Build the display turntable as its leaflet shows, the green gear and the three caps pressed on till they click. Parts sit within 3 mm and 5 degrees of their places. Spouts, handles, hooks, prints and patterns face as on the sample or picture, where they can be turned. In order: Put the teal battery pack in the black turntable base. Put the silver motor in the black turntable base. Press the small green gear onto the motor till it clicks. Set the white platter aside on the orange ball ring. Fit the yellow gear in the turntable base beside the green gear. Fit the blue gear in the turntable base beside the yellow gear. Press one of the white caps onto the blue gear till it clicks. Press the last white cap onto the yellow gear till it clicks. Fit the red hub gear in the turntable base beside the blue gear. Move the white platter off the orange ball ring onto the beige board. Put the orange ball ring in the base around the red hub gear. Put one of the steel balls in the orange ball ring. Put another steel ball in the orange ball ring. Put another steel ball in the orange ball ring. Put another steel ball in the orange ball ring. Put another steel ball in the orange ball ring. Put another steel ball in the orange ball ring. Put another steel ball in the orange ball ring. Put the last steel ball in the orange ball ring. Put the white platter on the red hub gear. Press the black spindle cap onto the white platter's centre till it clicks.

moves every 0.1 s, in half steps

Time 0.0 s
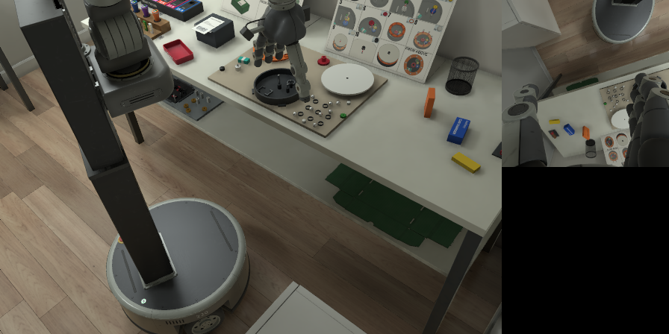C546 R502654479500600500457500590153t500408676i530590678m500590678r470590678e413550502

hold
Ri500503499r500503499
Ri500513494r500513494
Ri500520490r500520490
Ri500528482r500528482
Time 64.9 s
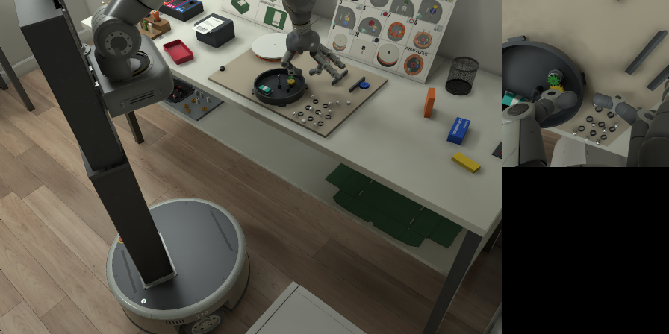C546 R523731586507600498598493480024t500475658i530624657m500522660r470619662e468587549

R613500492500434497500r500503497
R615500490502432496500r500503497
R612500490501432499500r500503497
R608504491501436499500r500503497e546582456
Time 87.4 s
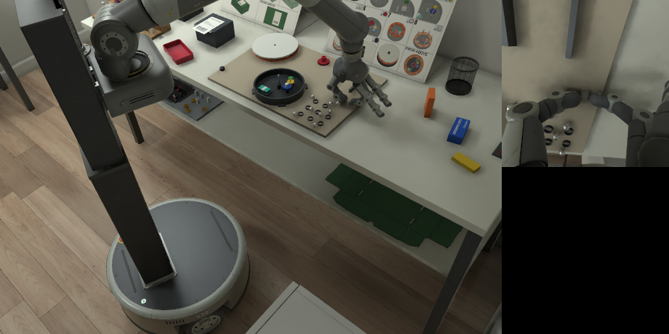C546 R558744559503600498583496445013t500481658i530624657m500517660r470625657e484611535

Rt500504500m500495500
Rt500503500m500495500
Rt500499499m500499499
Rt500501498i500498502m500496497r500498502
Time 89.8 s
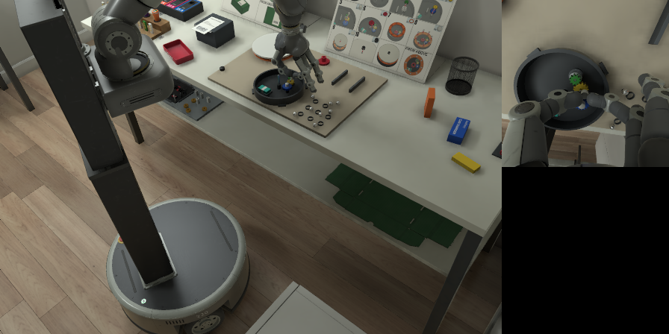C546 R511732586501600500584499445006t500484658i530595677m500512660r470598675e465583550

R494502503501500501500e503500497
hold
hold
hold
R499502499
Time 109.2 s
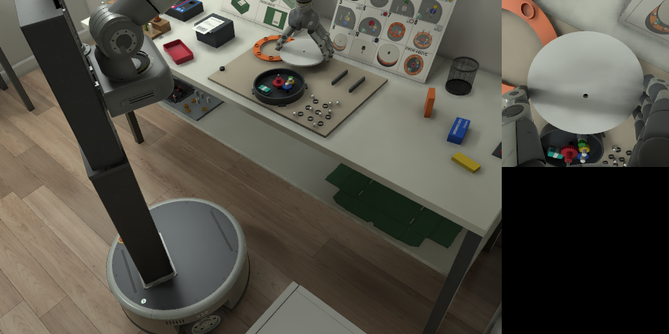C546 R525734628500600500593500462153t500398670i530598673m500602672r470598673e470607570

R565500438
R567500437
R565500435
R565498435
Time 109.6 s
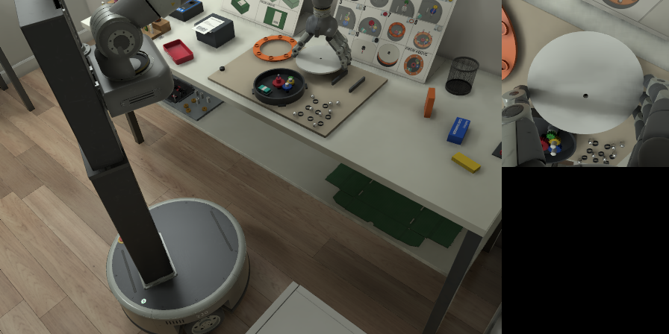C546 R541734613500600500593500462153t500398670i530598673m500602672r470598673e476610563

R565498438
R565500438
R565500438
R558504442
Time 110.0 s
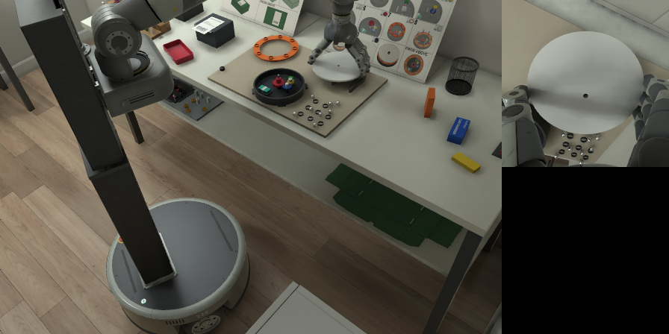C546 R554734601500600500593500462153t500398670i530598673m500602672r470598673e481617556

R549506450t500508504r500497502
R539508463
R526508478
R513504488
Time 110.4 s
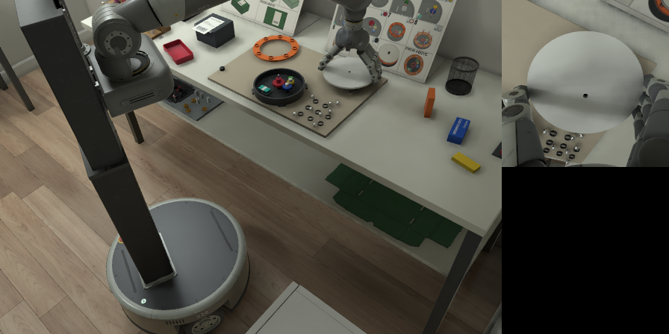C546 R563736592500600500592500462153t500397670i530598673m500602672r470597674e484623553

hold
R501500499
R500500500
hold
R500500500
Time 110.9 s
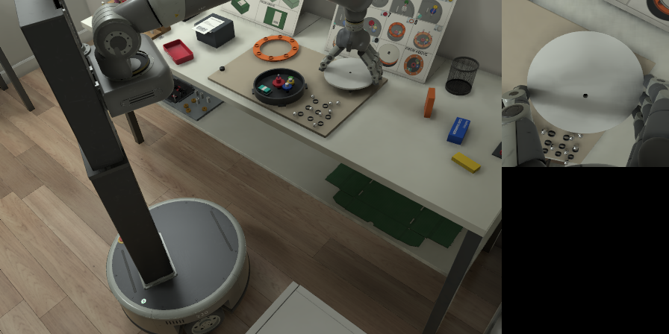C546 R564736592500600500592500462153t500397670i530598673m500602672r470597674e484624552

R499502499
R499506499
R499506499
R500508500
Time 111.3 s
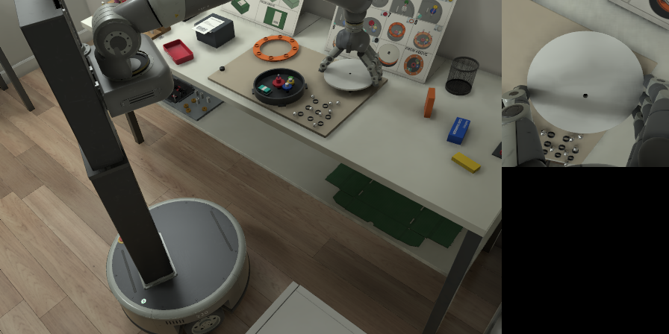C546 R563737592500600500593500462153t500397670i530598673m500602672r470597674e484624552

R500510500
R500510500
R500510500
R500510500
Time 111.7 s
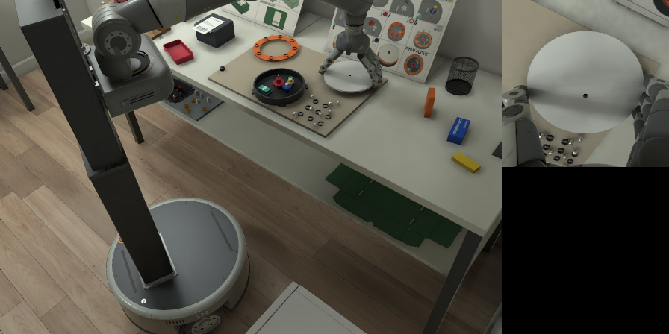C546 R563740592500600500592500462153t500397670i530598673m500602672r470597674e484626553

R500508500
hold
hold
R499502499t500505503m500493503r500498500
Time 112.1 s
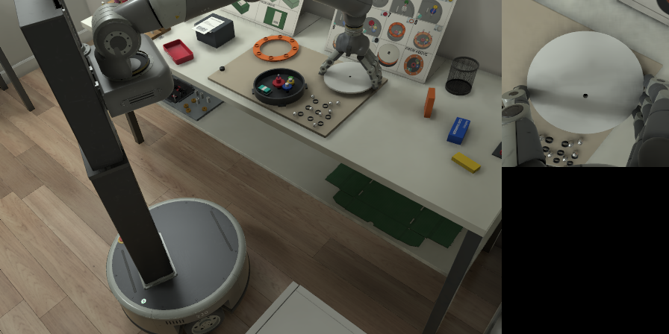C546 R563741592500600500592500462153t500397670i530598673m500602672r470597674e484627553

Rt500502501i500499500m500498501r500499500
Rt500499499i500501499m500501499r500501499
Rt500498498i500503498m500503498r500503498
Rt500497498i500504498m500504498r500504498
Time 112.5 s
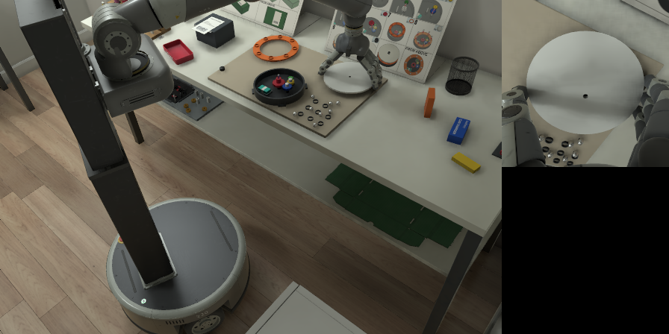C546 R563741591500600500592500462153t500395668i530599672m500603671r470598673e484627553

Rt500496497i500505497m500504497r500505497
Rt500493495i500509494m500507494r500510493
Ri500508494m500505495
Rr500507495
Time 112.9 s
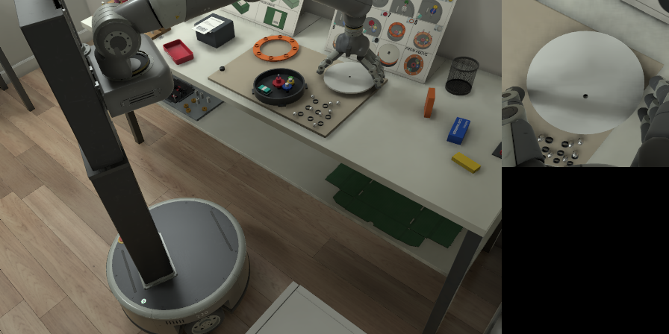C546 R563741591500600500592500462153t500389664i530608666m500610665r470608666e484627553

hold
R500498500
R499492501
R497482503
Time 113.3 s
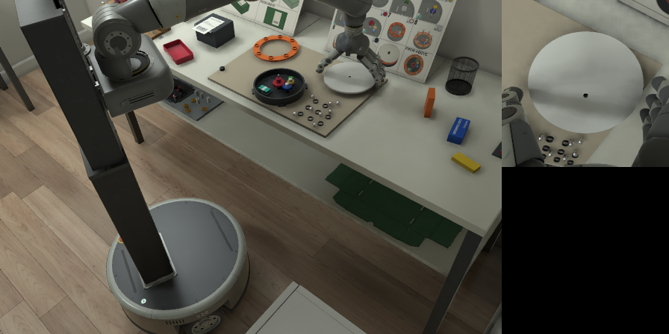C546 R563740592500600500592500462153t500388663i530610665m500610665r470610665e484626553

R487468512e496472496
R474460525
R456466544
R439478561
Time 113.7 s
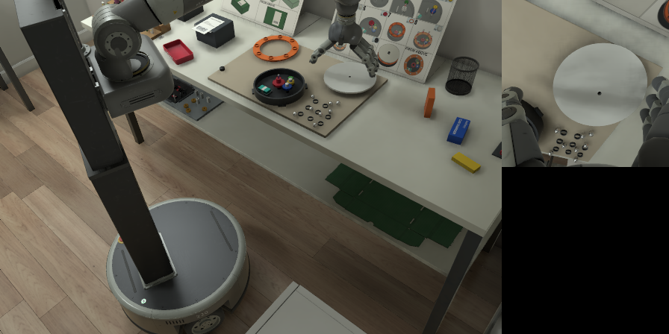C546 R556733599500600500592500462153t500388663i530610665m500610665r470610665e482618553

R426492570
R419498577
R416500580
R416498583
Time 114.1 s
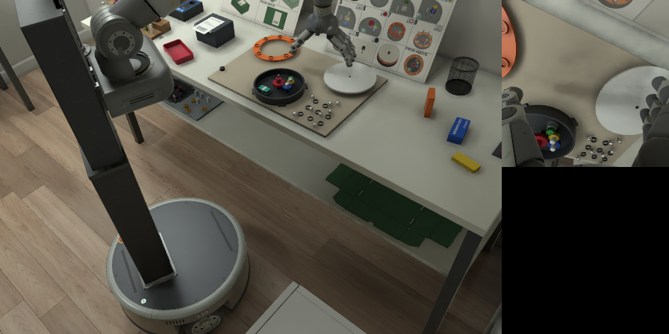C546 R538732616500600500592499462153t500388663i530610665m500610665r470610665e475609562

R416498583
R414500581501500501500
R416500580e471488539
R416500580e471492542
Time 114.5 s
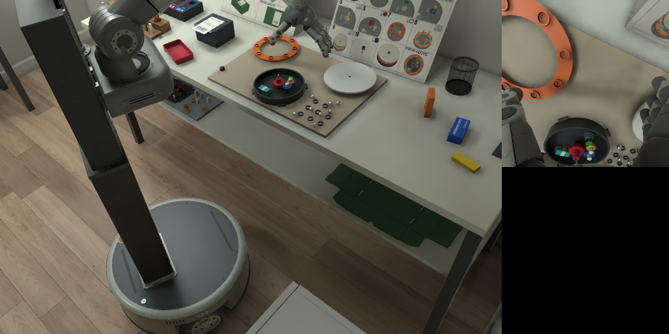C546 R519732634500600500592500462153t500388663i530610665m500610665r470610665e468605572

R417500581e466496546
R419502580
R427506569
R442508555
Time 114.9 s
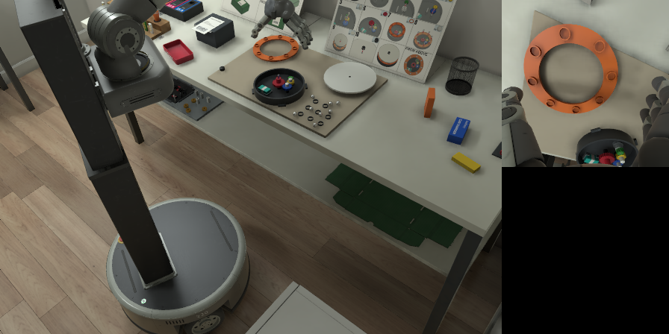C546 R502733650500600500592500462153t500388663i530610665m500610665r470610665e460605582

R461508537
R477506522
R490504510
hold
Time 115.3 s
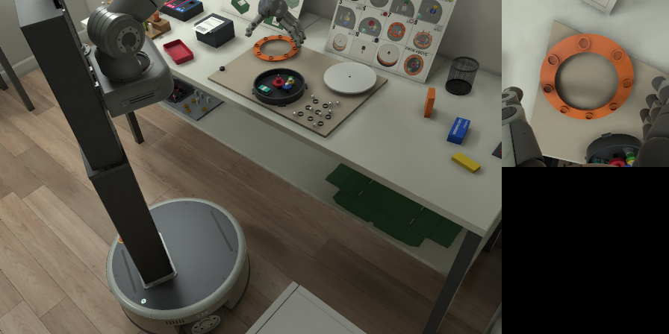C546 R498734654500600500592500462153t500388663i530610665m500610665r470610665e457606586

hold
R501508499t500498498i500502498m500502499r500502498
R503518497
R503526497t500498498
R503528497
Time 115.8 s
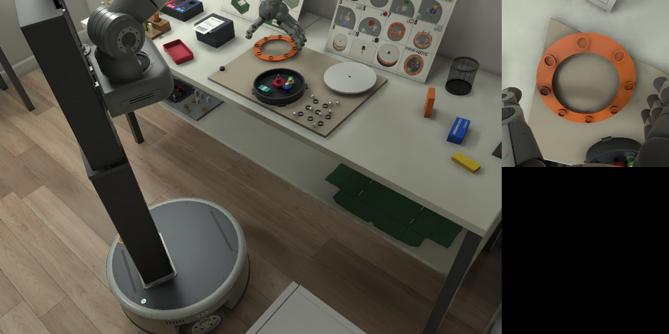C546 R498737654500600500592500462153t500387662i530611664m500612664r470611664e458608587

R501528499
R500524500
R500514500
R499508499
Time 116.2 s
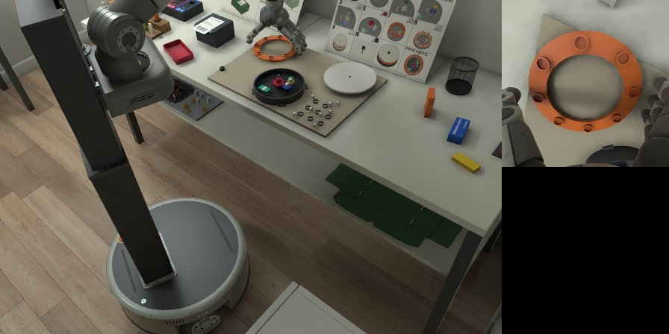C546 R498742654500600500592500462153t500386661i530611664m500612664r470611664e458612588

hold
hold
R500500500
hold
Rt500504504i500496504m500497502r500496504
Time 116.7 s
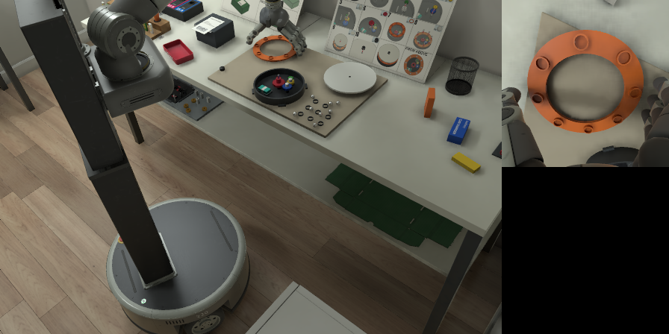C546 R498743654500600500592500462153t500386661i530611664m500612664r470611664e459612588

Rt500512509i500489509m500489508r500488509
Rt500513510r500488509
Rt500514510i500487509m500487509r500487509
Rt500513508i500488507m500487508r500488507
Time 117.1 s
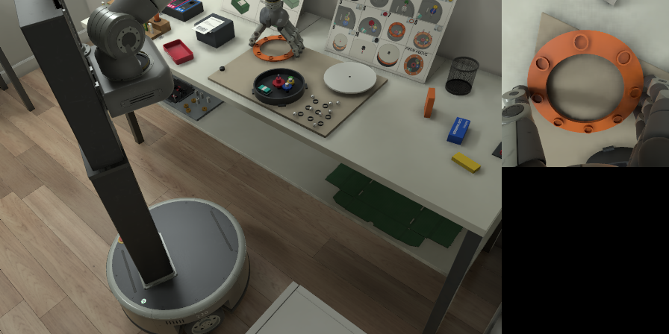C546 R498743654500600500592500462153t500396670i530601672m500602671r470601672e459612588

Rt500502501i500498501m500499501r500499500
Rt500504501m500497500
Rt500506503i500499500m500496501r500500499
R500500500m500495502
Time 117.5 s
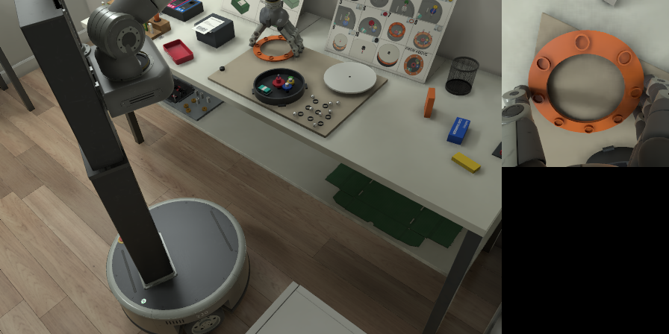C546 R498743654500600500592500462153t500398670i530599673m500602671r470599672e458612588

R500492500t500507504i500496502m500493504r500497502
R500482497t500508504r500497502
R500464483i500495502m500492504r500496502
R499444467500496500500m500492504
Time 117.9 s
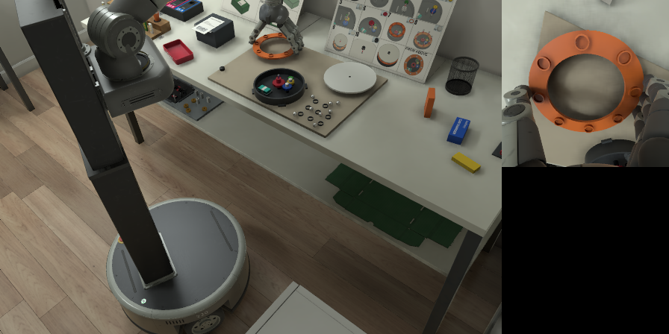C546 R498737651500600500593500462153t500399671i530598674m500602672r470598673e458608586

R501430446500492500500
R502426426500490500500e500418439
R501428411499490501500e500418428
R501436402499488501500
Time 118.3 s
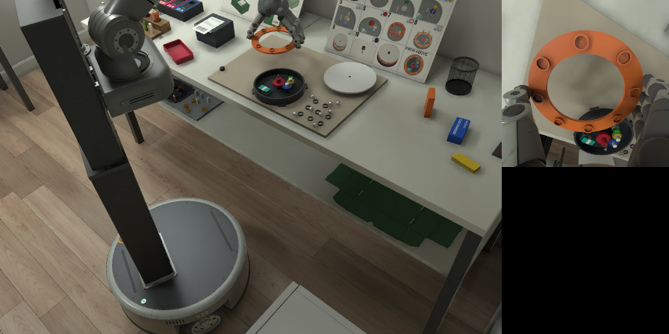C546 R498722635500600501595500469153t500398670i530598674m500601672r470598674e457590573

R503456398499486501500
R501476397499486501500
R501500397499488501500
R500520398499488501500i500497501r500499500
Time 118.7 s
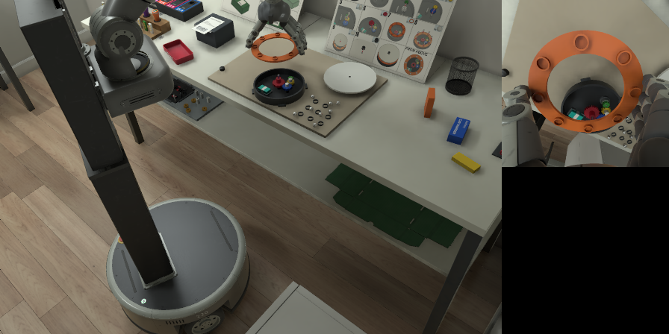C546 R499718615501600501598500478153t500398670i530598674m500601672r470598674e456578559

R501540400499488501500
R501552402499488501500
R501554414499490501500
R500548431500492500500
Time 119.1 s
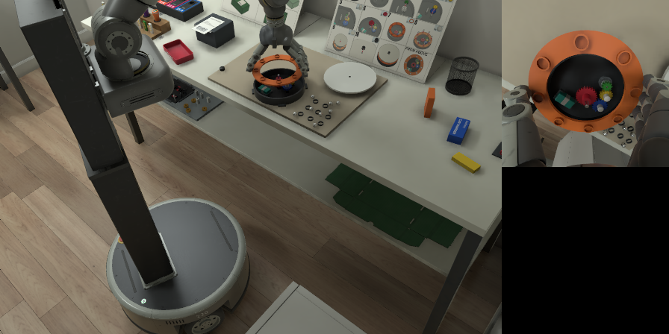C546 R499729592500600500599500488153t500398670i530598673m500602672r470598673e461579551

R500534450500494500500e518512478
R499520470500496500500e513508485
R499508487e506502494
hold
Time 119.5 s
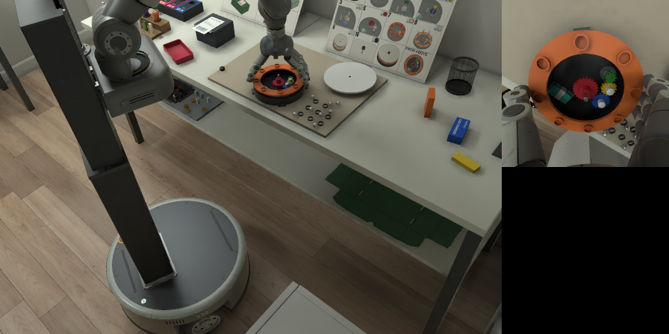C546 R499733586500600501600500491153t500398670i530598673m500602672r470598673e464580547

hold
hold
R501500499
R501504499499498499500
R500508500
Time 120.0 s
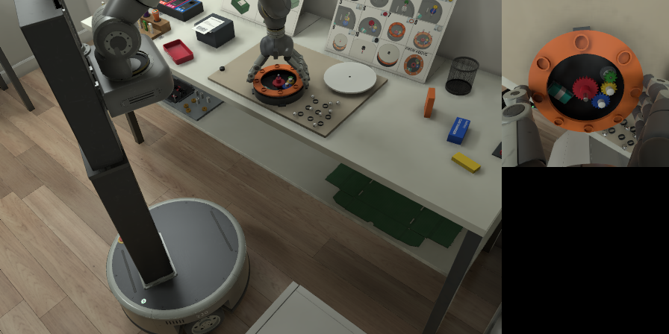C546 R499734586500600500600500491153t500398670i530598673m500602672r470598673e464581548

R500508500500500500500
R500508500
R500508500
R500506500
